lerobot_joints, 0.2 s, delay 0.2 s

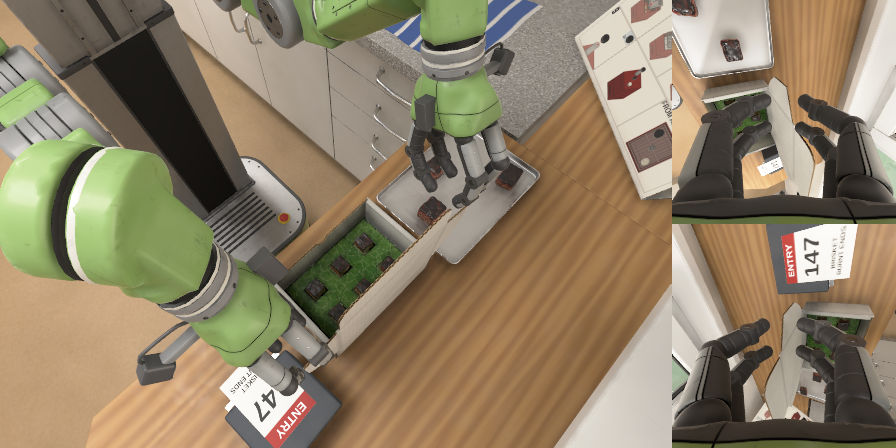R joints -4 32 57 41 134 137 -44, 691 -133 222, 37 12 -92, -93 5 -37, 29, tips 18 -23 146, 18 22 147, -18 22 147, -18 -22 147. L joints -3 30 57 46 130 141 -54, 681 143 225, 38 -11 -92, 92 -6 39, 29, tips 18 23 147, 18 -22 146, -18 -23 147, -18 22 147. Torso joints 720. Base. Camera 771 -126 652, -33 26 -91, 69 72 -4
{"right_j1.pos": -3.8, "right_j2.pos": 32.1, "right_j3.pos": 56.9, "right_j4.pos": 41.0, "right_j5.pos": 133.8, "right_j6.pos": 137.3, "right_j7.pos": -44.1, "right_grip.pos": 23, "right_thumb_x.pos": 18.4, "right_thumb_y.pos": -22.9, "right_thumb_z.pos": 146.3, "right_index_x.pos": 18.4, "right_index_y.pos": 22.2, "right_index_z.pos": 146.8, "right_middle_x.pos": -18.4, "right_middle_y.pos": 22.2, "right_middle_z.pos": 146.8, "right_ring_x.pos": -18.4, "right_ring_y.pos": -22.2, "right_ring_z.pos": 146.8, "left_j1.pos": -3.2, "left_j2.pos": 29.8, "left_j3.pos": 57.1, "left_j4.pos": 45.9, "left_j5.pos": 130.2, "left_j6.pos": 141.3, "left_j7.pos": -53.9, "left_grip.pos": 23, "left_thumb_x.pos": 18.4, "left_thumb_y.pos": 22.6, "left_thumb_z.pos": 146.9, "left_index_x.pos": 18.4, "left_index_y.pos": -22.2, "left_index_z.pos": 146.4, "left_middle_x.pos": -18.4, "left_middle_y.pos": -22.5, "left_middle_z.pos": 146.9, "left_ring_x.pos": -18.4, "left_ring_y.pos": 22.3, "left_ring_z.pos": 146.7, "t1.pos": 720.4, "forward.pos": 0.0, "left.pos": 0.0, "turn_left.pos": 0.0}

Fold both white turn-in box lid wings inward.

{"right_j1.pos": -4.3, "right_j2.pos": 44.4, "right_j3.pos": 45.8, "right_j4.pos": 30.9, "right_j5.pos": 136.0, "right_j6.pos": 135.9, "right_j7.pos": -43.3, "right_grip.pos": 23, "right_thumb_x.pos": 18.4, "right_thumb_y.pos": -23.0, "right_thumb_z.pos": 146.4, "right_index_x.pos": 18.4, "right_index_y.pos": 22.6, "right_index_z.pos": 146.9, "right_middle_x.pos": -18.4, "right_middle_y.pos": 22.6, "right_middle_z.pos": 146.9, "right_ring_x.pos": -18.4, "right_ring_y.pos": -22.6, "right_ring_z.pos": 146.9, "left_j1.pos": -2.8, "left_j2.pos": 43.9, "left_j3.pos": 43.6, "left_j4.pos": 35.7, "left_j5.pos": 133.7, "left_j6.pos": 139.7, "left_j7.pos": -46.4, "left_grip.pos": 22, "left_thumb_x.pos": 18.4, "left_thumb_y.pos": 22.7, "left_thumb_z.pos": 146.9, "left_index_x.pos": 18.4, "left_index_y.pos": -22.3, "left_index_z.pos": 146.3, "left_middle_x.pos": -18.4, "left_middle_y.pos": -22.2, "left_middle_z.pos": 146.8, "left_ring_x.pos": -18.4, "left_ring_y.pos": 22.2, "left_ring_z.pos": 146.8, "t1.pos": 720.4, "forward.pos": 0.0, "left.pos": 0.0, "turn_left.pos": 0.0}
